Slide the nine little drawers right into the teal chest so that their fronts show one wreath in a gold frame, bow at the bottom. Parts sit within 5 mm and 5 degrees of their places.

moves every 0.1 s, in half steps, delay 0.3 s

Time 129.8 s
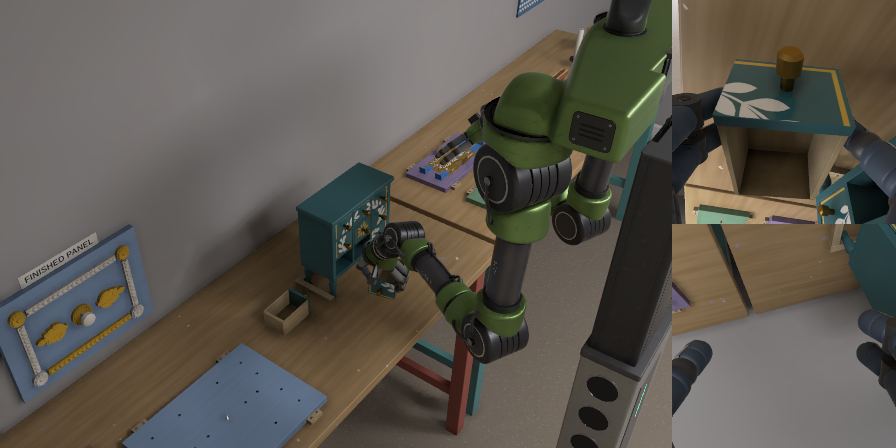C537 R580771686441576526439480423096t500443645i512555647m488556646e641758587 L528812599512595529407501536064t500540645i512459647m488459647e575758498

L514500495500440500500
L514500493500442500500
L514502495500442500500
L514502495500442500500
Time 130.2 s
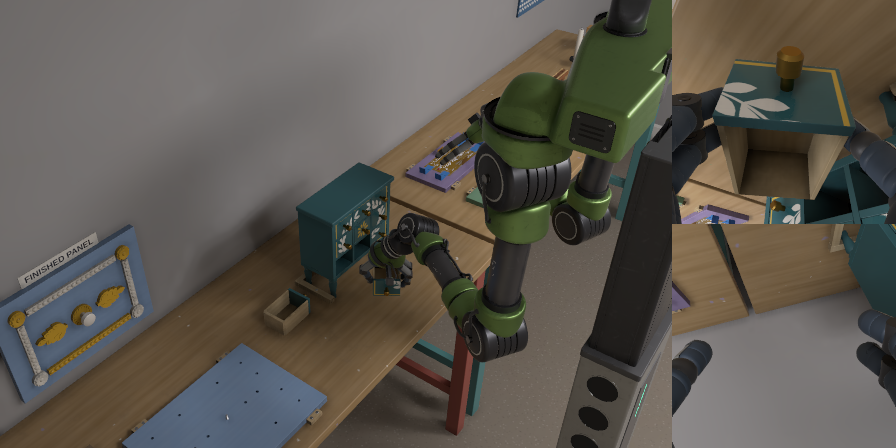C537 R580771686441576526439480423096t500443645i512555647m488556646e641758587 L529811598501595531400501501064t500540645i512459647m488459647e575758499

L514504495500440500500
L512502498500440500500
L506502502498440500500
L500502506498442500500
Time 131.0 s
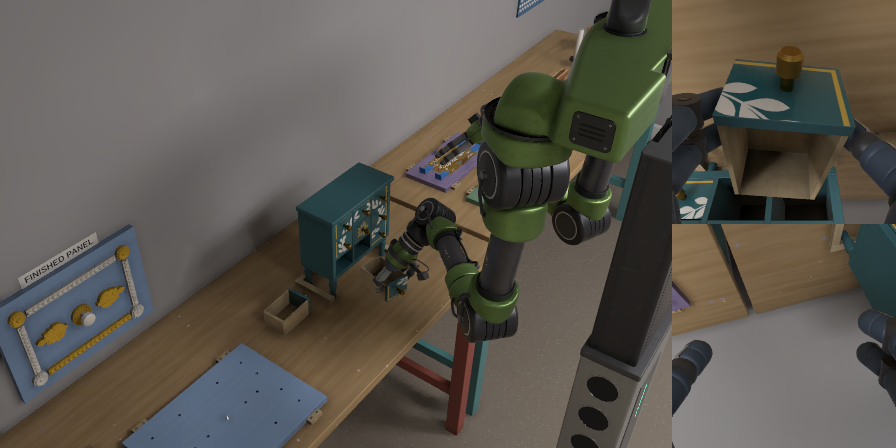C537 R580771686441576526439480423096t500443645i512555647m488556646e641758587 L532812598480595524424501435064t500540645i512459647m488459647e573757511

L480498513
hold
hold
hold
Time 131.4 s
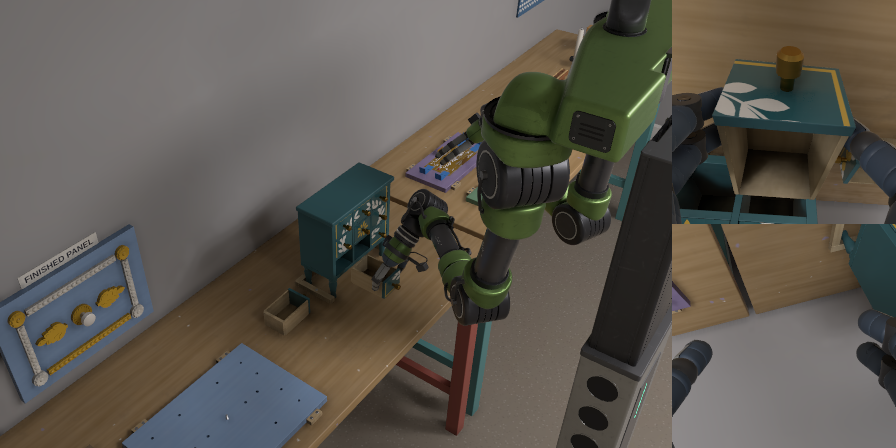C537 R580771686441576526439480423096t500443645i512555647m488556646e641758587 L528813602475595519439500421064t500540645i512459647m488459647e570755520

L488498506500502500500
L477500517500504498500
L469498523502504498500
L469498523502504498500
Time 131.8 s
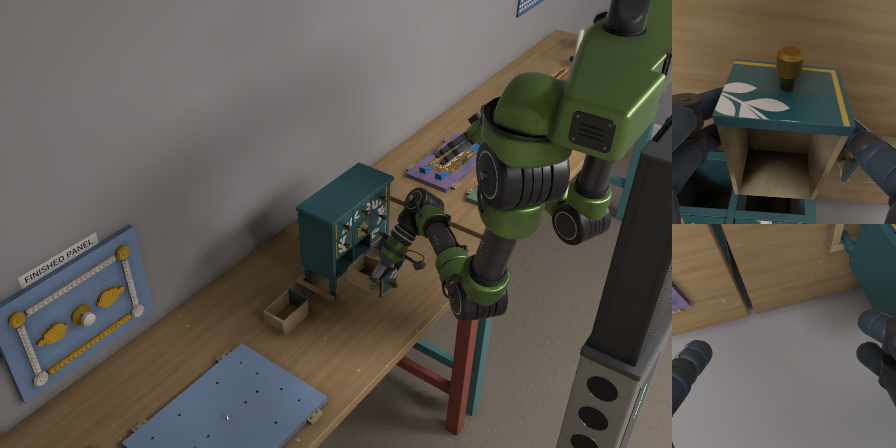C537 R580771686441576526439480423096t500443645i512555647m488556646e641758587 L527813603475595519439500420064t500540645i512459647m488459647e570755522

L471498519
L473498519
L473498521
L469498523
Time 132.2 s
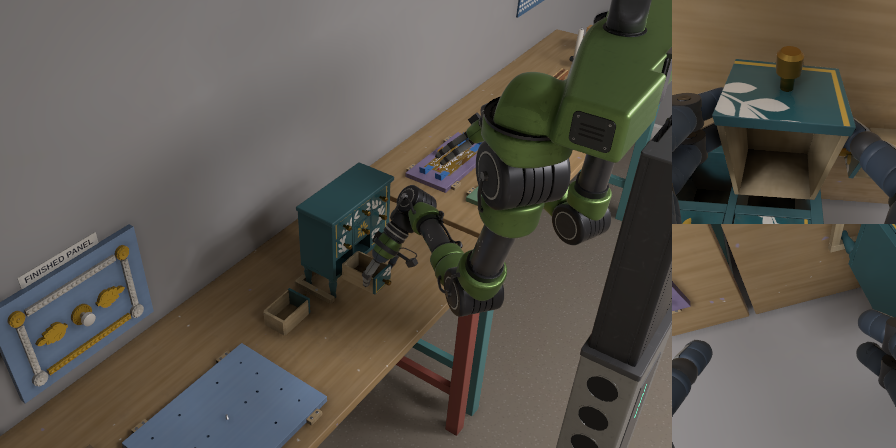C537 R580771686441576526439480423096t500443645i512555647m488556646e641758587 L522813606477595520438501422064t500540645i512459647m488459647e568753525

L463496529
L457498534
L461498531
L467498525
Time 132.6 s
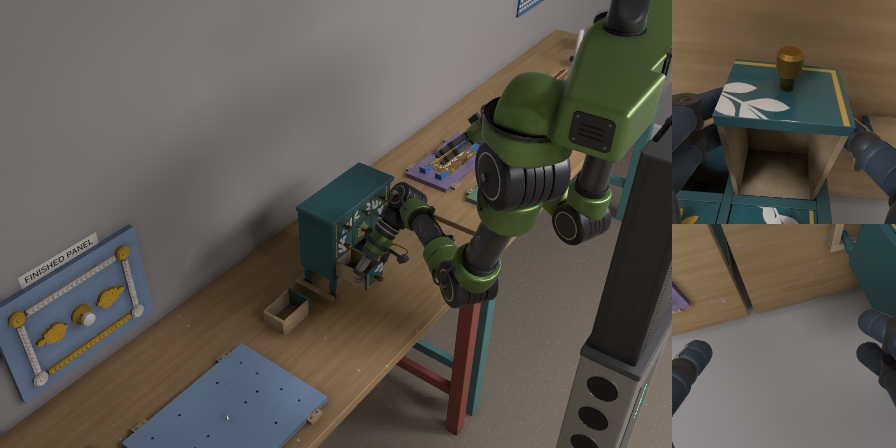C537 R580771686441576526439480423096t500443645i512555647m488556646e641758587 L518813610477595520437501422064t500540645i512459647m488459647e566751530

L482496513
L492496504
hold
hold
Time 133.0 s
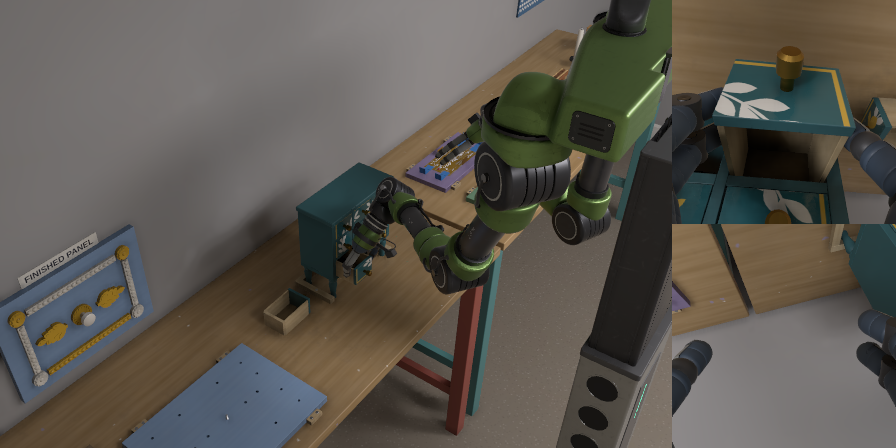C537 R580771686441576526439480423096t500443645i512555647m488556646e641758587 L510813616477595520437501422064t500540645i512459647m488459647e562748537

hold
hold
Lt500487499i500511499m500511499
L504500496t500499500i500500501m500500501
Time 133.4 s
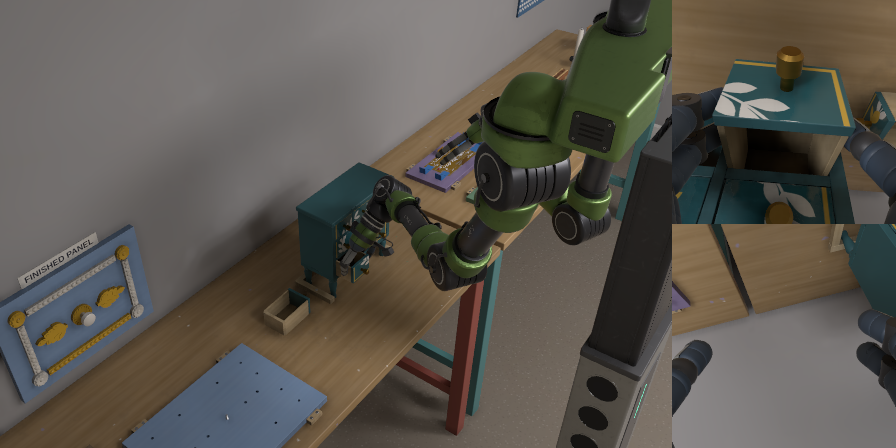C537 R580771686441576526439480423096t500443645i512555647m488556646e641758587 L509813617477595520437501422064t500540645i512459647m488459647e561748538

Lt500501500i500499500m500498500
Lt500502500i500497500m500497500
L504498496t500503500i500497500m500497500
L508498492t500509500i500493500m500493500
L523498477t500514500i500488500m500488500
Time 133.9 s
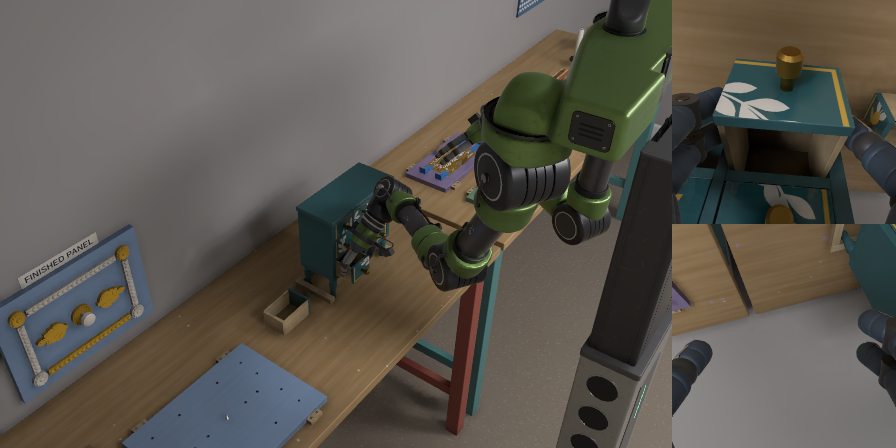C537 R580771686441576526439480423096t500443645i512555647m488556646e641758587 L509813616477595520437501422068t500542645i512457647m488457647e561748538

L543500460m500490499
L554502444504500506500i500494499
L554504434511500514500t500502500
L541506430517500523500
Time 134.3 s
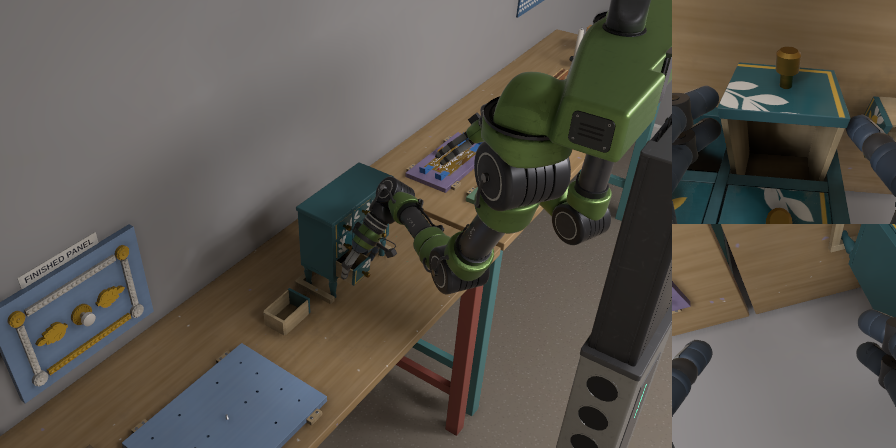C537 R580771686441576526439480423096t500443645i512555647m488556646e641758587 L512813615477595520437501422088t500553645i512448647m488448647e562748536

L524510431521500529500
L502516432519500527500
L480518437515500519500
L464516457
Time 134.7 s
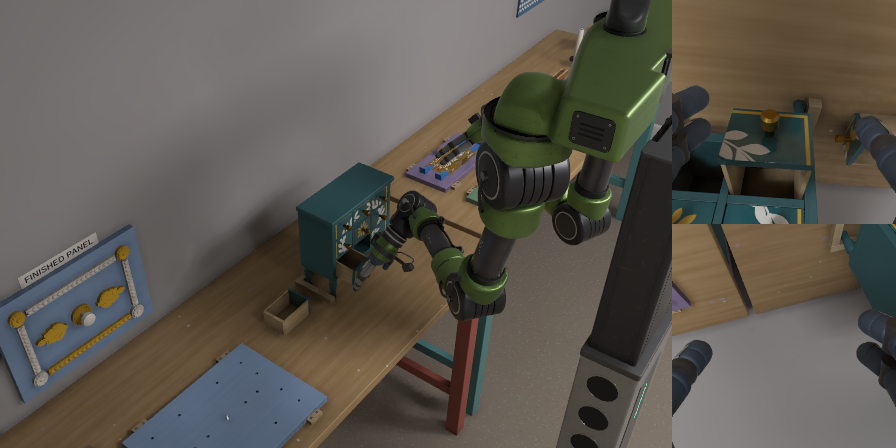C537 R580771686441576526439480423096t500443645i512555647m488556646e641758587 L520813604468591526437501422096t500557645i512444646m488444646e569754522

L455508484
L452502508
L453498524500500502500
L455498532
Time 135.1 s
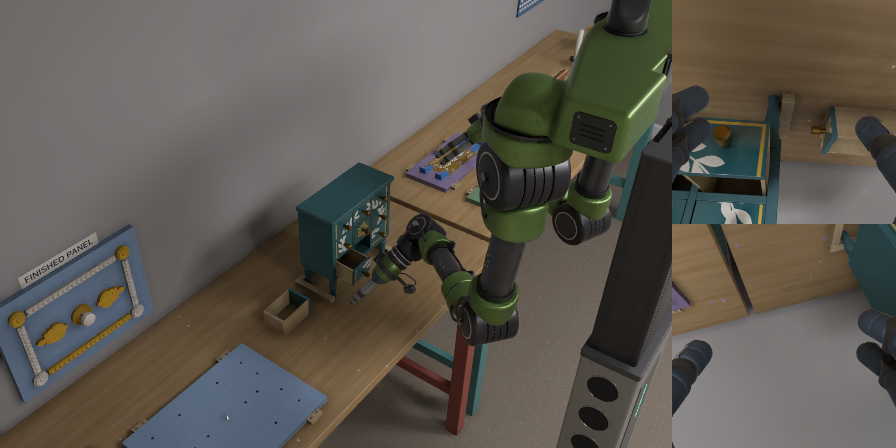C537 R580771685441576526439480423096t500443645i512555647m488556646e641758588 L516816595459585533437500422096t500557645i512444646m488444646e573757508

L457498534
L459496534
L465496529
L477498517
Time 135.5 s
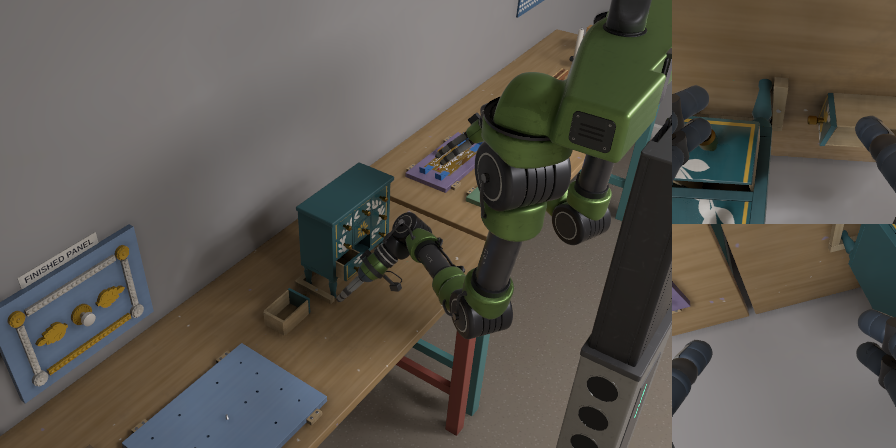C537 R580771686441576526439480423096t500443645i512555647m488556646e641758587 L508816599458585533437500422096t500557645i512444646m488444646e570757512

L490498506
hold
hold
hold
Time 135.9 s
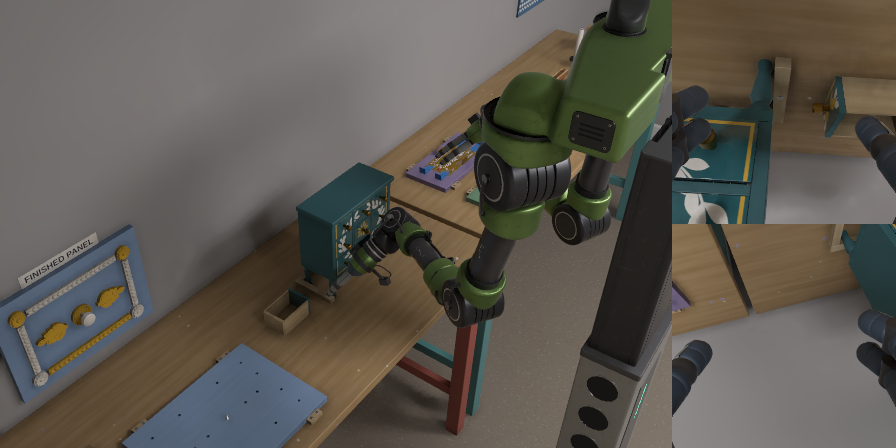C537 R580771686441576526439480423096t500443645i512555647m488556646e641758587 L502816604458585533437499422096t500557645i512444646m488444646e567755519

L517498483t500508500i500492500m500492500
L531496465t500514500i500488500m500488500
L528494441496498498500i500488500m500488500
L507494424490498498500
L471494415484496499500i500497500
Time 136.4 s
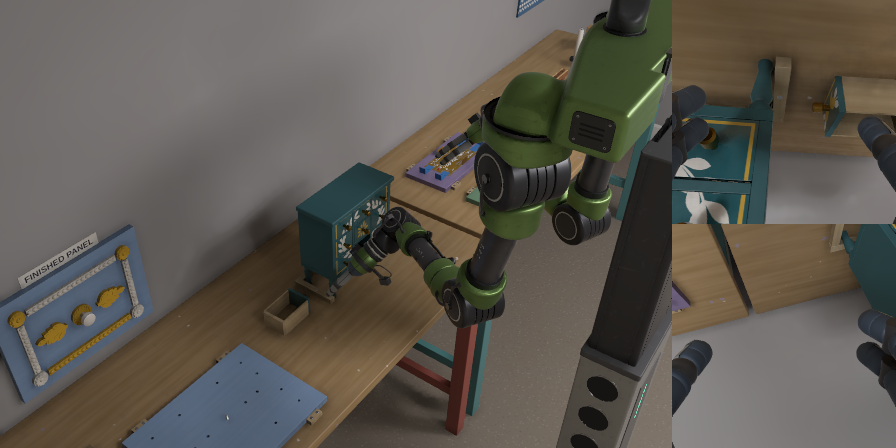C537 R580771686441576526439480423096t500443645i512555647m488556646e641758587 L503816604458584533437499422099t500559645i512442647m488442646e567755519

L441496414482494499500
L413502431484492501500
L402510450490492504500
L401518482504494510500
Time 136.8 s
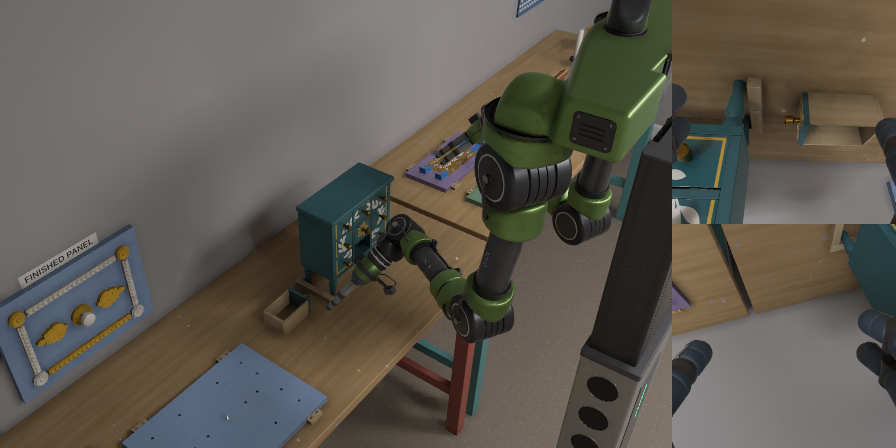C537 R580771685441576526439480423096t500443645i512555647m488556646e641758587 L504815590459587527438495422124t500571645i512430646m488430646e570757510

L412524507516498513500
L431528517527502517500
L448528514531504519500
L468524507529506517500
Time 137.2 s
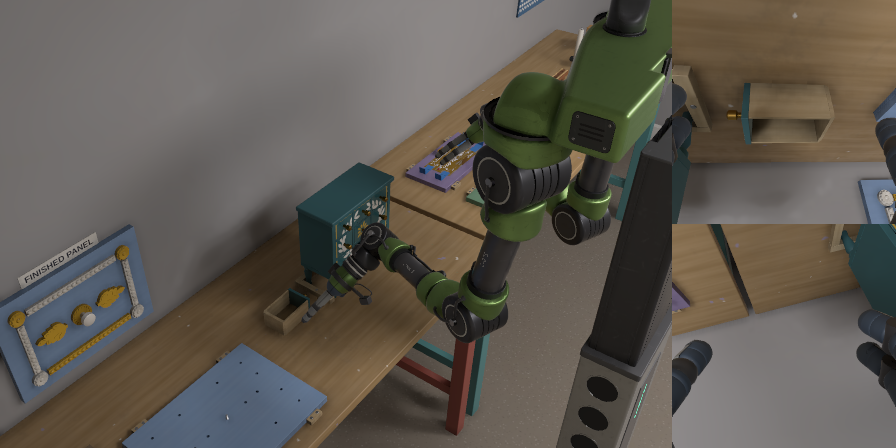C537 R580771686441576526439480423096t500443645i512555647m488556646e641758588 L487817583455587523442491419124t500571645i512430646m488430646e567756511

L482518503522506513500
L492510500
hold
hold
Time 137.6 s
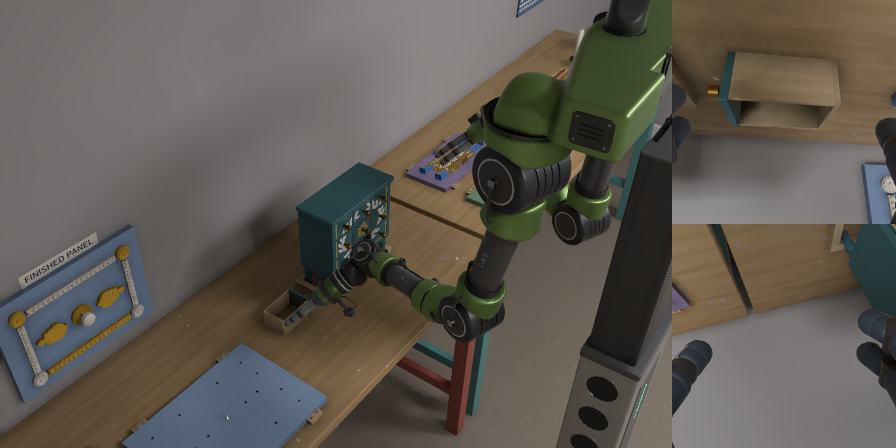C537 R580771686441576526439480423096t500443645i512555647m488556646e641758587 L478822586448577537440498420124t500571645i512430646m488430646e566756511

hold
hold
hold
L492502504
L484508513
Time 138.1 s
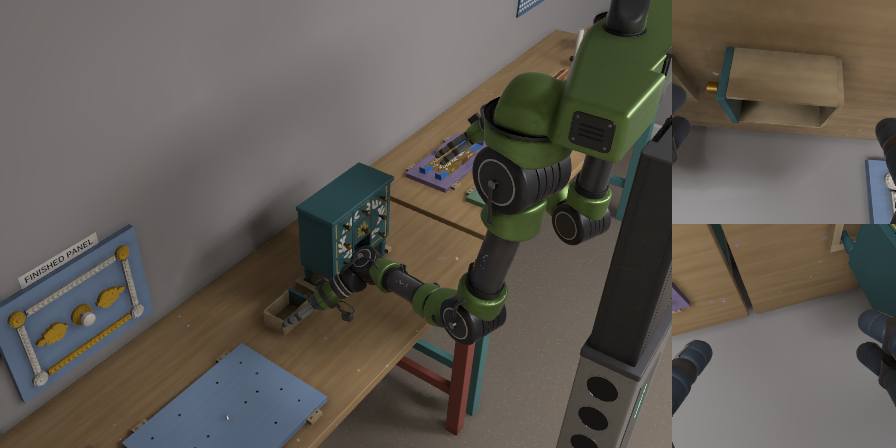C537 R580771686441576526439480423096t500443645i512555647m488556646e641758587 L477823586447574541439500421124t500571645i512430646m488430646e566757510

L477518517
L475528519
L471540523
L465548527
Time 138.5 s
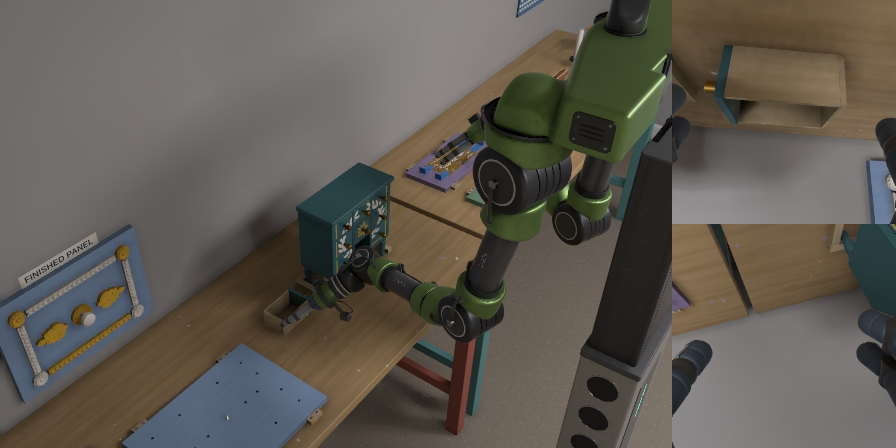C537 R580771685441576526439480423096t500443645i512555647m488556646e641758587 L475824587447574541439500421124t500571645i512430646m488430646e565756511

L469542523
L479528517
L490512506
L496502502
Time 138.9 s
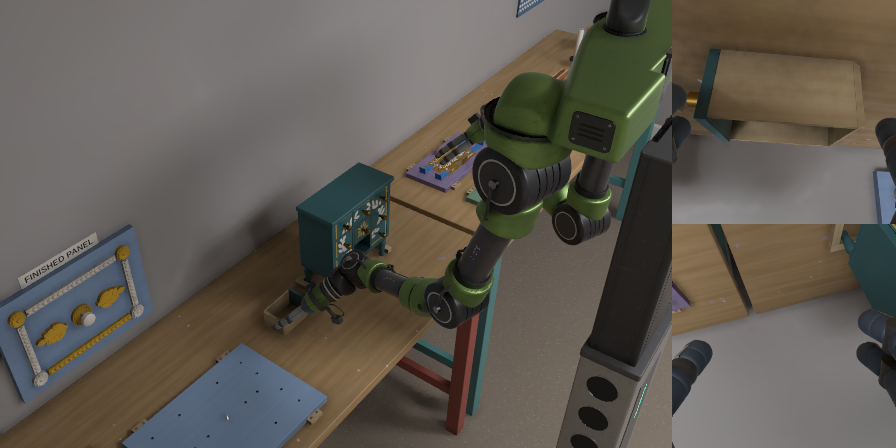C537 R580771686441576526439480423096t500443645i512555647m488556646e641758587 L470831592447574541439500421124t500571645i512430646m488430646e559754519

hold
hold
hold
hold
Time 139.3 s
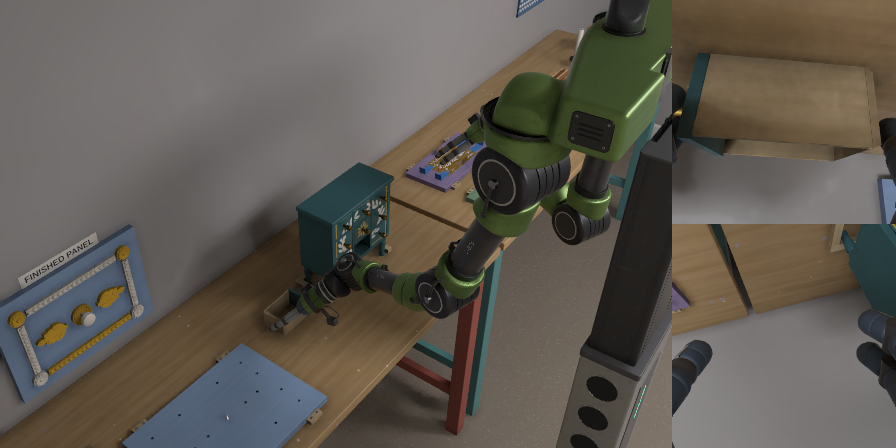C537 R580771686441576526439480423096t500443645i512555647m488556646e641758587 L468834593447574541439500421124t500571645i512430646m488430646e555752524

L500502498t500491500i500509500m500509500
Lt500488500i500512500m500513500
L502502498t500488500i500512500m500512500
Lt500497500i500499500m500500501
Lt500492502i500506502m500505502
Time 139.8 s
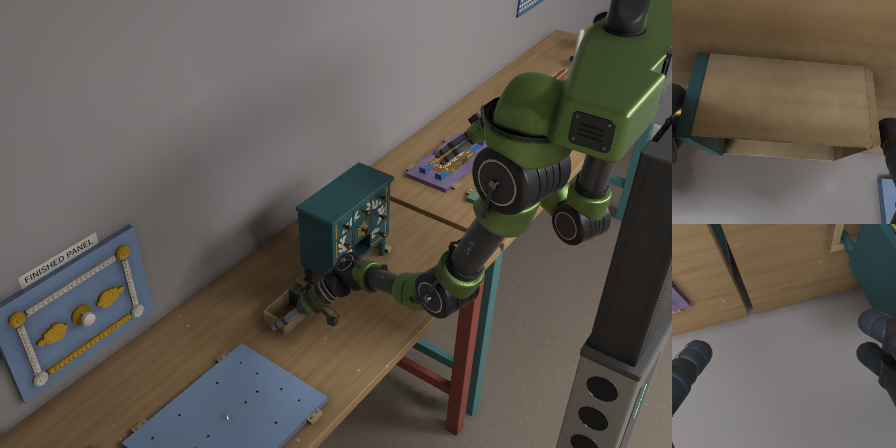C537 R580771686441576526439480423096t500443645i512555647m488556646e641758587 L467834593447574541439500421119t500569646i512432647m488432647e555752524

L502496498t500482503i500515503m500513503
L502482498t500475502i500522502m500520502
L500462500m500520502
L500440500t500475501i500524501m500523501
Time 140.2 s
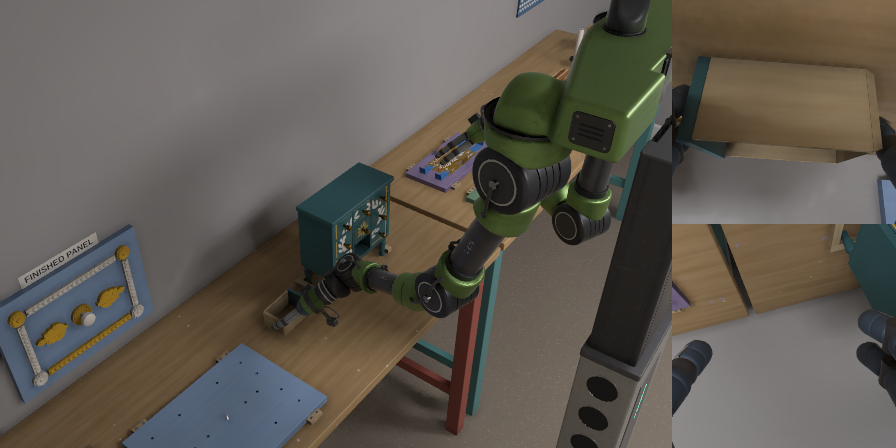C537 R580771686441576526439480423096t500443645i512555647m488556646e641758587 L468834593447574541439500421106t500561645i512437647m488439647e555752524

L502428498
L502428498502500500500
L502438496
L500458498
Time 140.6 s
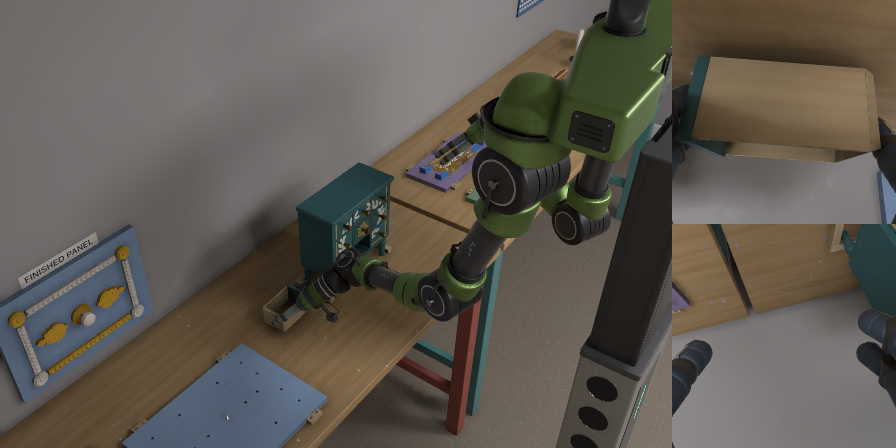C537 R580771686441576526439480423096t500443645i512555647m488556646e641758587 L467829593447574541439500421103t500559646i512439647m488439647e556753522

hold
hold
hold
hold
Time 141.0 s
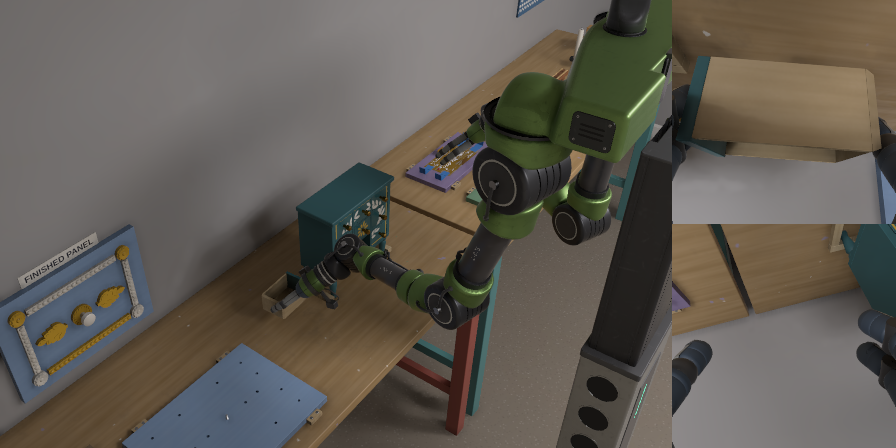C537 R580771685441576526439480423096t500443645i512555647m488556646e641758587 L468818593447574541439500421103t500559646i512439647m488439647e559754518

hold
R491508476502496498500t500492500i500509499m500508500 L516494487502510502500
R478518453504492496500t500488501i500514500m500512501 L529488477504522504500
R463532423506486494500t500488500i500513500m500512500 L545482462504534506500
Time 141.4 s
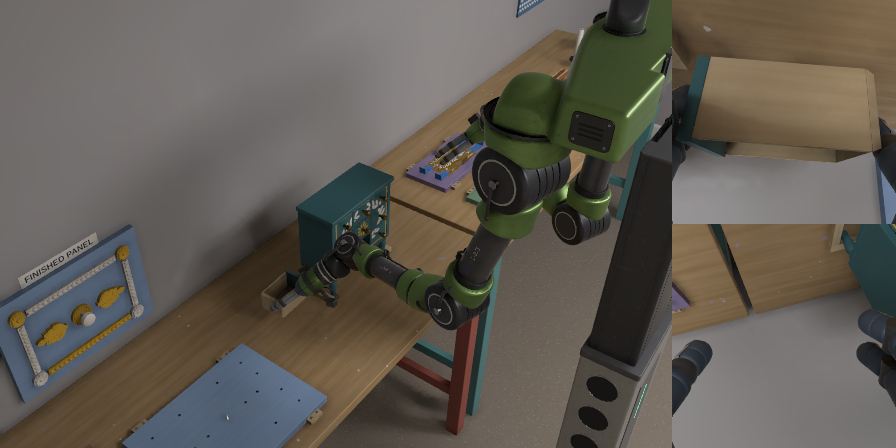C537 R580771686441576526439480423096t500443645i512555647m488556646e641758587 L467818593447574541439501421103t500559646i512439647m488439647e559754518

R456538404508482494500 L554478456504542506500
R454544392510478494500 L564478452504544504500
R458546387510476494500 L570478453504544500500
R464550385508474494500 L579482459502544500500
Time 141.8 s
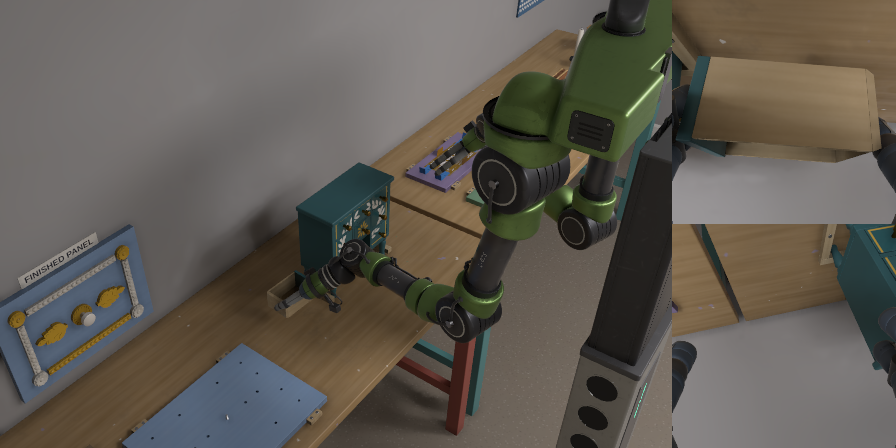C537 R577774679442577525442483420119t500432646i512568647m488568647e644758583 L471816591450573548431501427103t500559646i512439647m488439647e564756511

R472554385508472496500 L583488467502544500500
R480556385508470496500 L593496475502544500500
R486556384508470498500 L601504482502544500500
R492554382506468500500 L610514496502544500500
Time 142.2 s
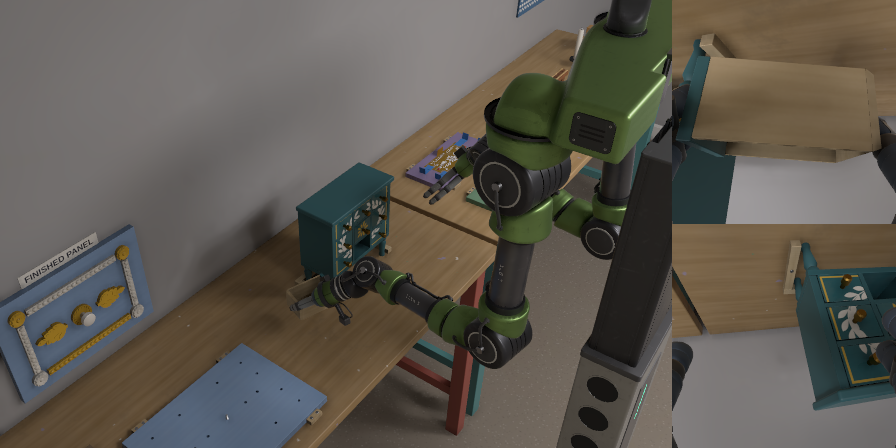C537 R569782660442578522453490413124t500429645i512570647m488569647e654757574 L484813583464572560415501448103t500559646i512439647m488439647e576758496

R496554382506466500500 L612522508500544500500
R500554382506466500500 L607534518496538500500
R502556384504464500500 L595546523494530498500
R504556386504464502500 L567562520494520498500
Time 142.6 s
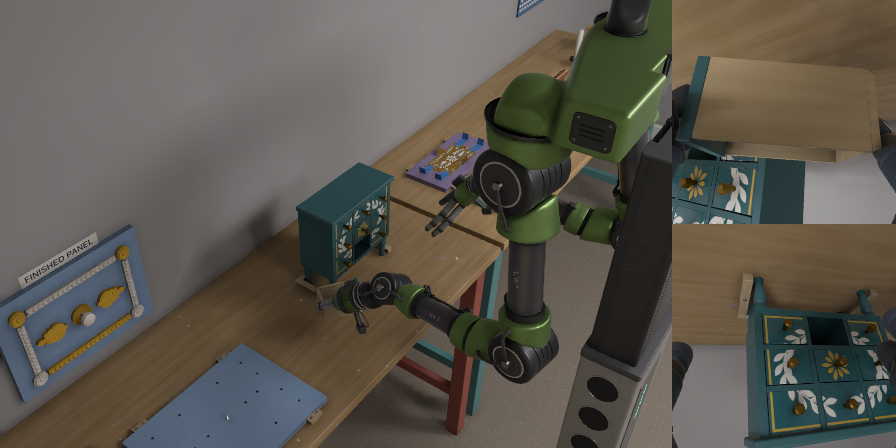C537 R566792640440579516469495405124t500429645i512570647m488570647e667753570 L501814581481571568404501472103t500559646i512439647m488439647e586756486

R504554390502462502500 L536572513
R506550400502466502500 L514568505
R505542416502470502500 L506556502
R506532436502476502500 L502542500
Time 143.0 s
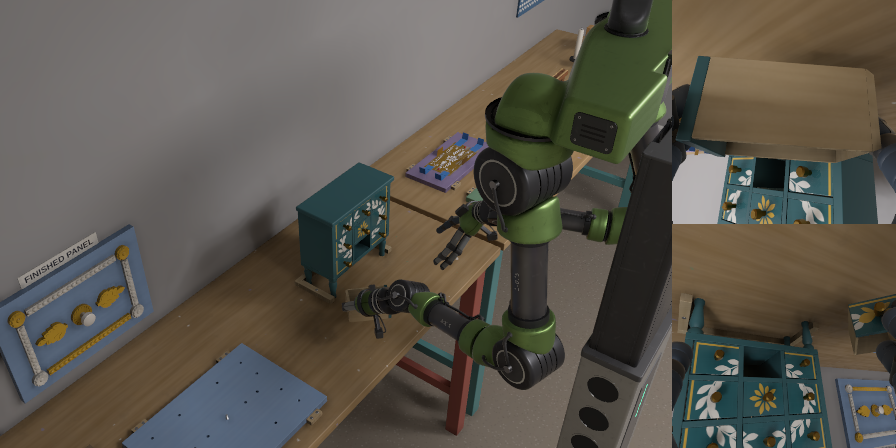C537 R567803617438578504492499400124t500429645i512570647m488570647e680749573 L518823585495573568400501492103t500559646i512439647m488439647e587756481

R504520454500482502500 L502530498
R503512474 L502518498
hold
R502502496
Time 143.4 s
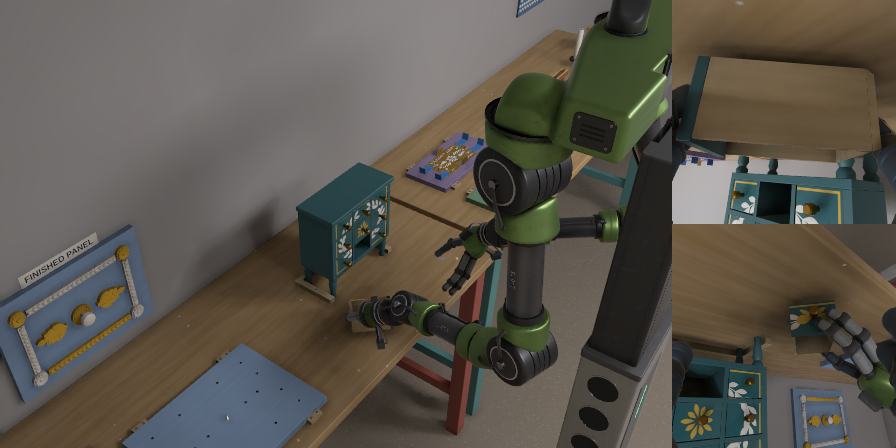C537 R567810603437578495509501400124t500429645i512570647m488570647e687747580 L519832585496574568400501493103t500559646i512439647m488439647e585756484

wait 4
L498500500
R500500500
hold
hold
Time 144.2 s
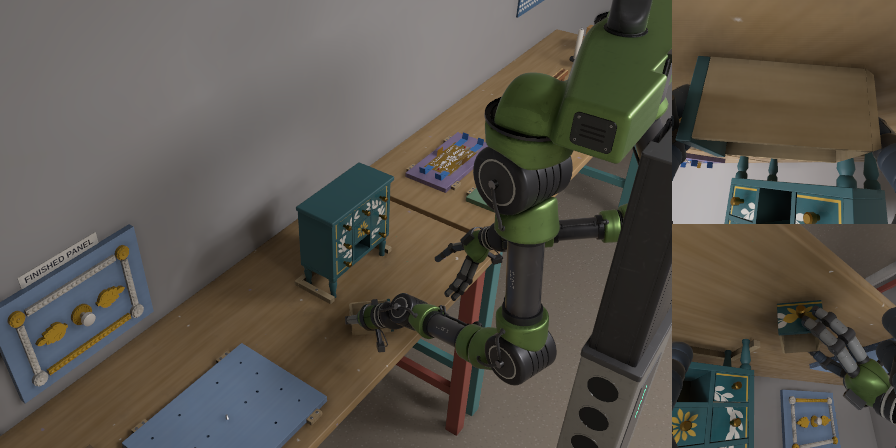C537 R568811601437578493512500401124t500429645i512570647m488570647e688746582 L520834585496574568400501493103t500559646i512439647m488439647e584756485

hold
Lt500481501i500518501m500516501
L502496498t500494501i500506501m500505501
Lt500501500i500499500m500499500
Lt500502500i500498500m500498500
L500498496t500503500i500497500m500497500
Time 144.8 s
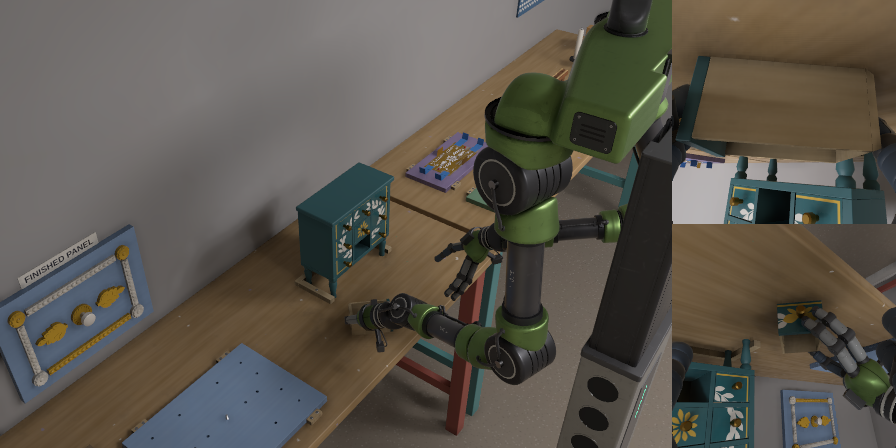C537 R568811601437578493512500401124t500429645i512570647m488570647e688746581 L519834585496574568400501493103t500560646i512439647m488439647e584757485

L502494494t500504500i500496500m500496500
L501478478t500510500i500492500m500492500
R496500498 L503456462t500508500i500495500m500495500
R476508493 L500434448m500497500
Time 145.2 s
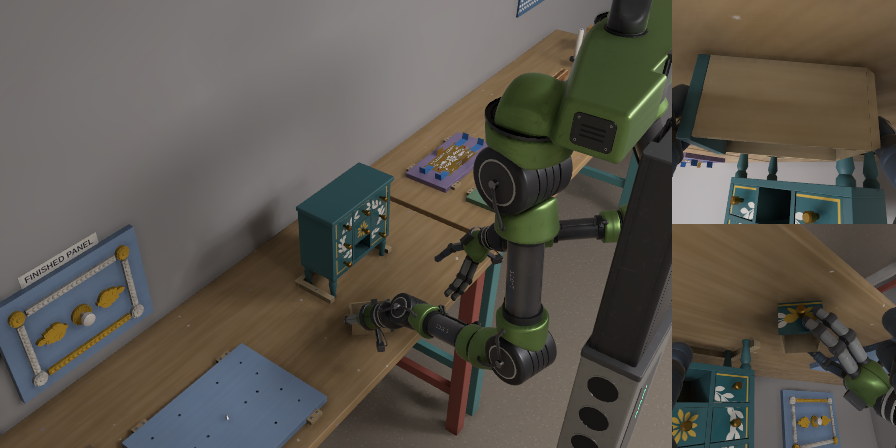C537 R568811601437578493512500401124t500429645i512570647m488570647e688746581 L519834585496574568400502493109t500562646i512436647m488436647e584756485

R447518484 L494414448
R415528475502500500500 L481398475498500502500
R393534468 L468388505498498502500
R387536466 L457384530498498502500
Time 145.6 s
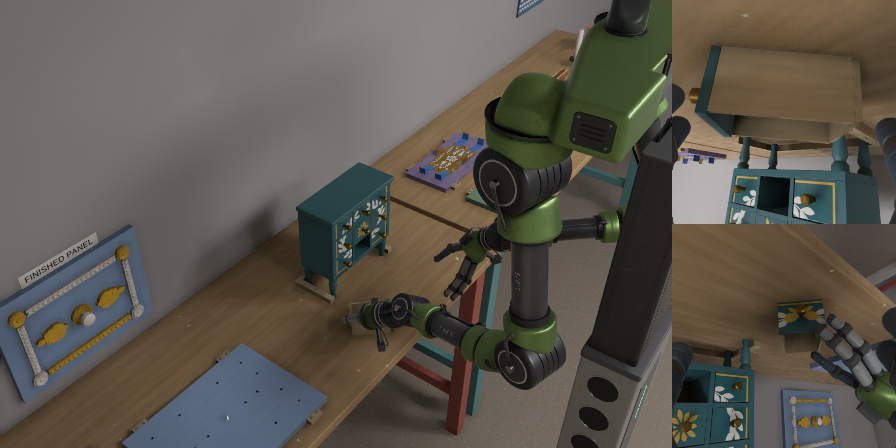C537 R567811601437578493512500401124t500429645i512570647m488570647e687747582 L519829581496574567400502493125t500571646i512429647m488430647e589755480

R397532470 L451386538
R421524475498500498500 L455394534
R445516482 L461406529502502498500
R472508489 L473426519
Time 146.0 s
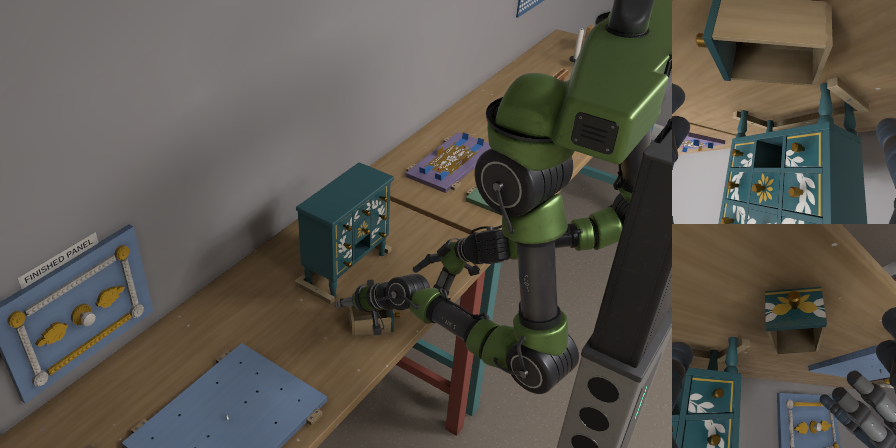C537 R550817596437577493512501401124t500429645i512570647m488570647e671754586 L515809578495574567400500492126t500572645i512429647m488429647e592754479

L480448513502502498500
L490470506
hold
hold
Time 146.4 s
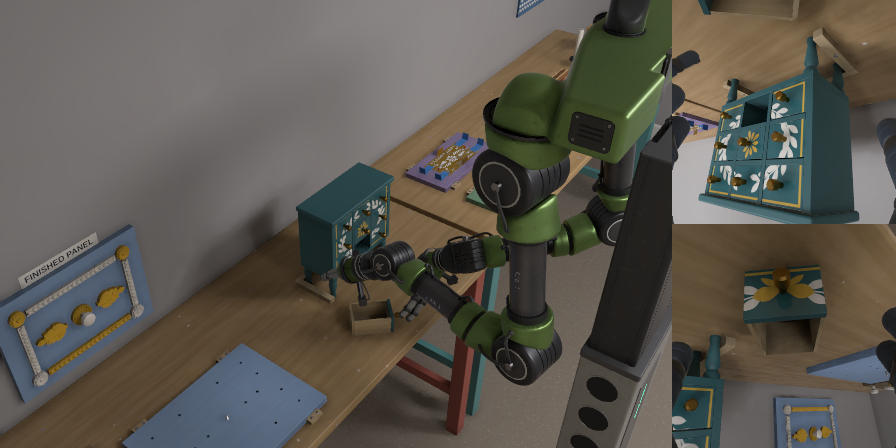C537 R539820593438578493511500401124t500429645i512570647m488570647e659756586 L508794583495574567400501492125t500572645i512429647m488429647e587756485

hold
L502498500
hold
R496510498t500509500i500492500m500492500
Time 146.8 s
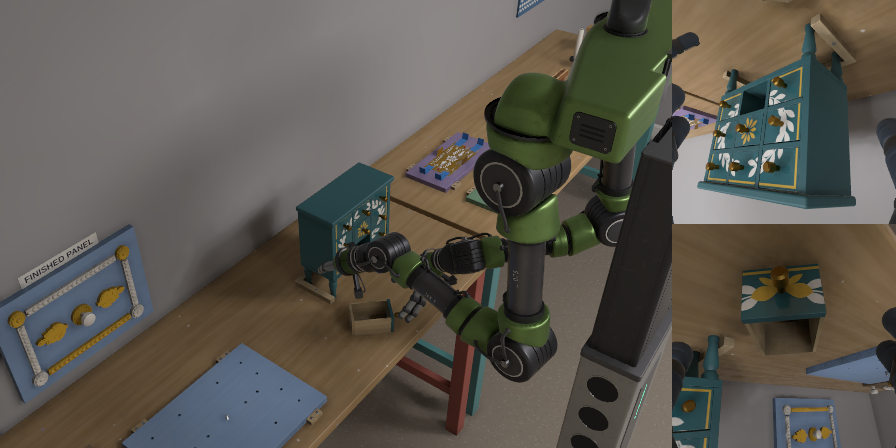C537 R538821592438578493512500401124t500429645i512570647m488570647e659756586 L506789584496574567400502493125t500572645i512429647m488429647e586757487

R482532497500498502500t500512500i500489500m500488500
R468550495t500512500i500489500m500489500
R458560494t500511500i500490500m500489500
R458554494t500512500i500489500m500489500
R468542495t500512500i500489500m500489500
